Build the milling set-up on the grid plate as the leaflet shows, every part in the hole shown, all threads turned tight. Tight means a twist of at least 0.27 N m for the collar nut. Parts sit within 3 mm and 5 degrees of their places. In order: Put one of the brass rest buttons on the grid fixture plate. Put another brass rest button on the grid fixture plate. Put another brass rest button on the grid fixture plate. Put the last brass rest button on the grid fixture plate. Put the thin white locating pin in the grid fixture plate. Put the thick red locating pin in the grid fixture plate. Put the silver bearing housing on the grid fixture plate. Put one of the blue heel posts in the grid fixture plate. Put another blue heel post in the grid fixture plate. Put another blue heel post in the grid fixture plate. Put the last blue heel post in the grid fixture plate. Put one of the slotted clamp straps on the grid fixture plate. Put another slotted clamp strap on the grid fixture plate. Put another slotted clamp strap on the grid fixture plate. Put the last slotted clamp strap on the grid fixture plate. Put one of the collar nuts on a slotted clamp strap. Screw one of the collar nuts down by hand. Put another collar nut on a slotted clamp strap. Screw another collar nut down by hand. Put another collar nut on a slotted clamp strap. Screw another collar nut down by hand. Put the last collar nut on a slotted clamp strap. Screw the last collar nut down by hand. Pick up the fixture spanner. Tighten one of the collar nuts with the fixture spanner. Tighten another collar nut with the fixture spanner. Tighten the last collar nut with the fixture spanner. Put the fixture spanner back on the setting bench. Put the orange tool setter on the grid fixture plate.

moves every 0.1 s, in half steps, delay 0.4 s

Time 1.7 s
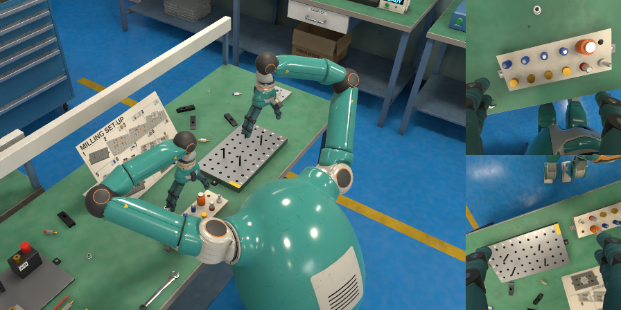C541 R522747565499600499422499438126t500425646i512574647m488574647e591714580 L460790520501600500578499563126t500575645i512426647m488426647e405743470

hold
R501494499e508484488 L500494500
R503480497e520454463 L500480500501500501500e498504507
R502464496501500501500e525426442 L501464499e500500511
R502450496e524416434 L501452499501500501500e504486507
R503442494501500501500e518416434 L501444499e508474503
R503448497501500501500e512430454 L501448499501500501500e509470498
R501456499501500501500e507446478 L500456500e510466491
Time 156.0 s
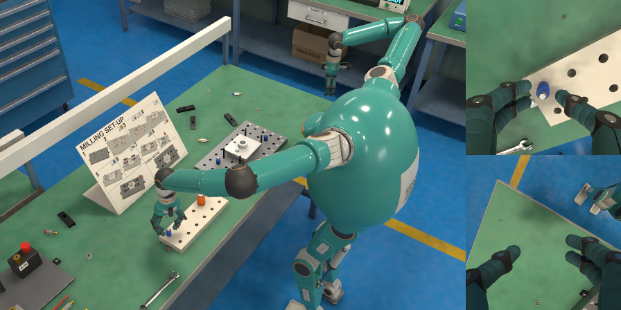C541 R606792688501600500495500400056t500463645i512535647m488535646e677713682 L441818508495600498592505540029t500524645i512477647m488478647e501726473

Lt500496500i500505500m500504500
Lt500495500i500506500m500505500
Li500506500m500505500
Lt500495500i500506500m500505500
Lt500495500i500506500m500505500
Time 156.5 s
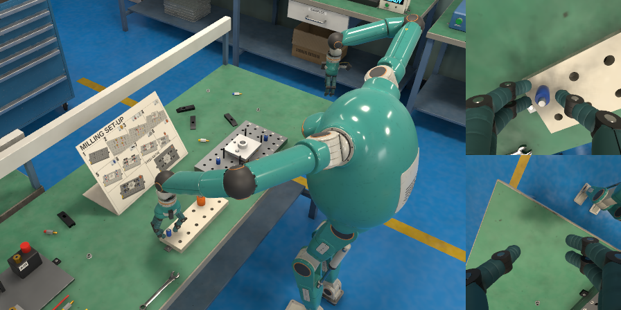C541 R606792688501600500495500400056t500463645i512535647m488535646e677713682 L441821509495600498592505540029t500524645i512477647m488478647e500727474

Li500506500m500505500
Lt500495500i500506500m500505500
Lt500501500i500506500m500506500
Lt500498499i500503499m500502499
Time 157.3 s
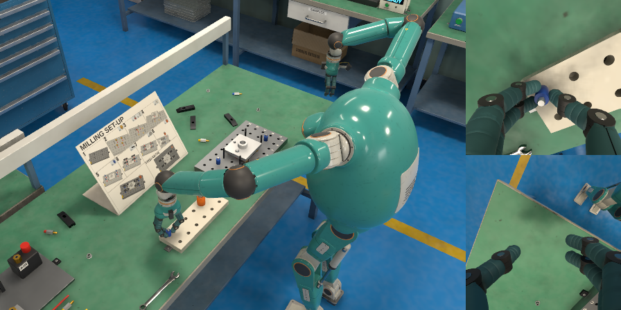C541 R606792688501600500495500400056t500463645i512535647m488535646e677713682 L441821508495600498592505540010t500515646i512489648m488487647e501727474

Lt500488495m500510496
hold
hold
L500488500
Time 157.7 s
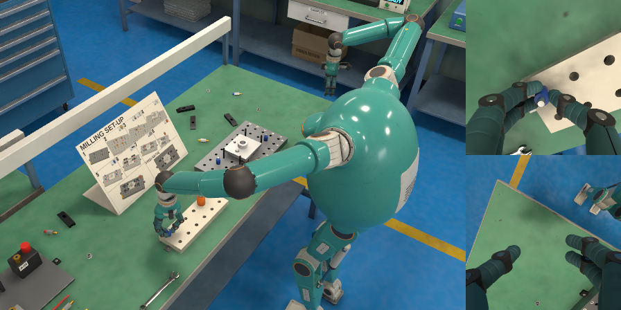C541 R606792688501600500495500400056t500463645i512535647m488535646e677713682 L441821508495600498592505540007t500513645i512491646m488488646e500727474

L500478500
L500474500
L500472500
L500456500
L503440503
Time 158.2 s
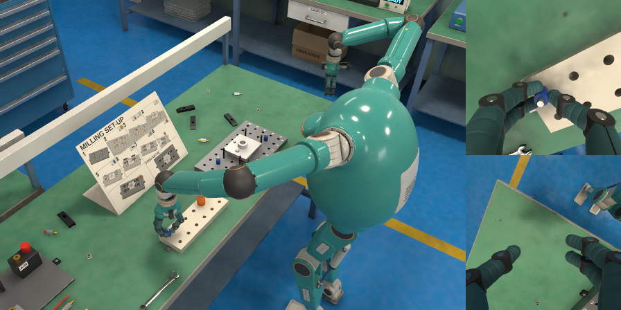C541 R606792688501600500495500400056t500463645i512535647m488535646e677713682 L442820508495600498592505540006t500513645i512491646m488488646e501727474

L516432525500502500500
L529434550500506500500
L540456574499508498500
L546480586499508498500
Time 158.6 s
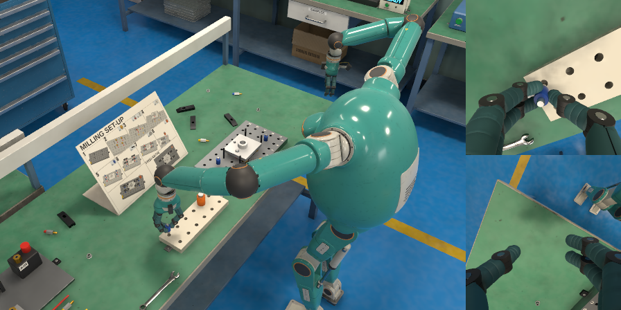C541 R606792688501600500495500400056t500463645i512535647m488535646e677713682 L441813508495600498592505540006t500513645i512491646m488488646e502724472

L551496594500510500500
L551498594500510500500e478498532
L551500594500510500500
L551500594500510500500
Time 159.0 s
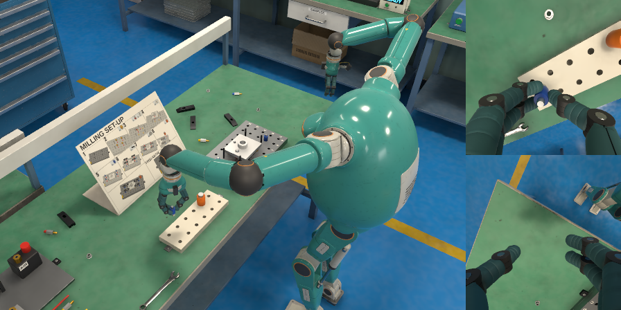C541 R606792688501600500495500400056t500463645i512535647m488535646e677713682 L447800518495600499593505537006t500513645i512491646m488488646e504720471

L552502593499508498500
L551498594501508498500
L551500594502510499500
L551500594500510500500e472504569
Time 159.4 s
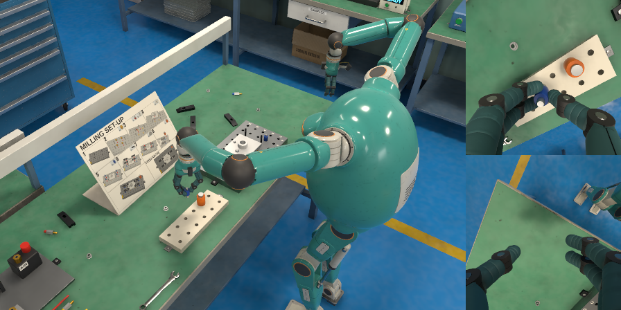C541 R606792688501600500495500400056t500463645i512535647m488535646e677713682 L459799539495600499595505529006t500513645i512491646m488488646e499721478

L551498594500510500500e475502576
L552498593500510500500e477506578
L552502591500510500500e481510583
L551500594502510499500e484510588
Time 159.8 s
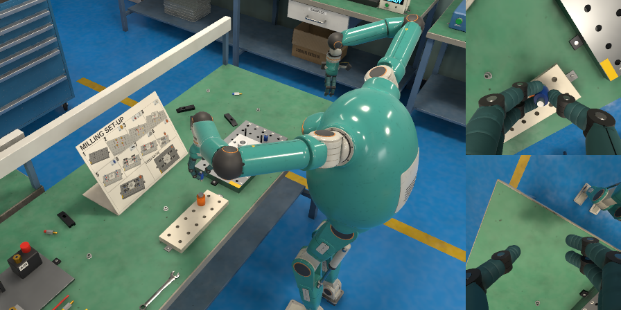C541 R606792688501600500495500400056t500463645i512535647m488535646e677713682 L470799560495600499597505523006t500513645i512491646m488488646e492723490

L551498594502510499500e491508590
L552502593500510500500e496508593
L551498594500510500500
L551500594500510500500
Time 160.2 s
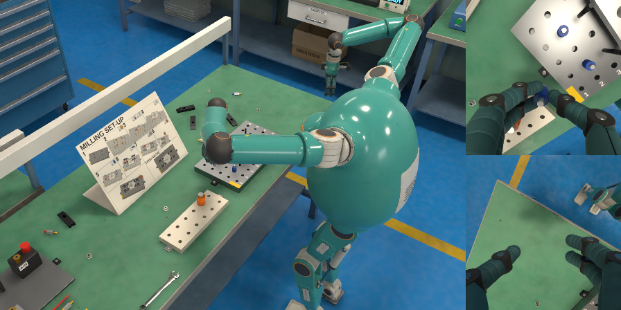C541 R606792688501600500495500400056t500463645i512535647m488535646e677713682 L482799581495600499599505515006t500513645i512491646m488488646e487725508

L551500594502508499500
L551498594502510499500
L551498594501510502500
L552500593501510502500
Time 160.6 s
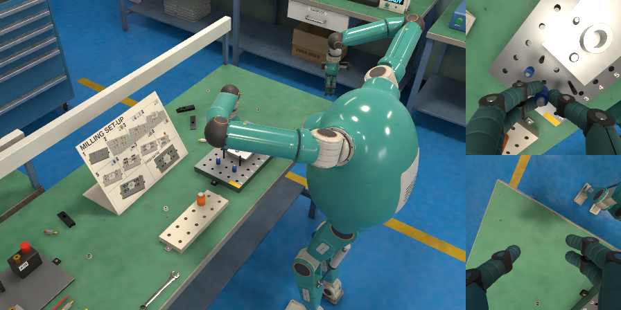C541 R606792688501600500495500400056t500463645i512535647m488535646e677713682 L493799602495600499600505507006t500513645i512491646m488488646e486726529

L552504593502510499500
L549510590502510499500
L545530583502508501500
L537552570501506502500
